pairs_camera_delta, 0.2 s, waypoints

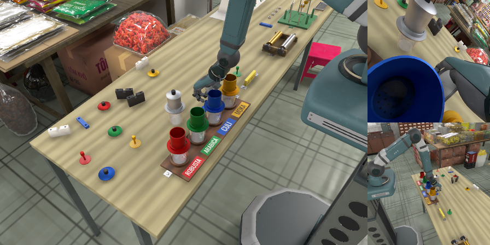R 90 -77 1115, 20 75 62, -82 -21 53, 9, tips 17 28 106, 18 61 108, 7 43 74. Base. Camera 775, -5 -70 -71

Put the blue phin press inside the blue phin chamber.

position x=+0 y=-1 z=-1 rotation rx=+0.0 ry=+0.5 rz=+0.2 grip=-1 thumb thumb_x=+0 thumb_y=-2 thumb_z=+0 index index_x=+0 index_y=-8 index_z=+0 middle middle_x=+0 middle_y=+0 middle_z=-1 | base forward=+0 left=+0 turn_left=+0.0
